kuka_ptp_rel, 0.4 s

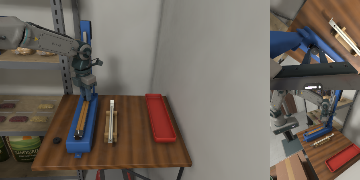R joints -33 41 15 76 -11 61 4, 514 415 88, 3 4 -100, 72 -70 0, 26. Torso joints 469. Base. Camera 636 -307 575, 12 84 -53, 99 -10 7

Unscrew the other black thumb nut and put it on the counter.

PTP_REL {A1 7.74, A2 2.77, A3 12.60, A4 -1.49, A5 -7.88, A6 2.98, A7 -41.27}
GRIP(15.8)
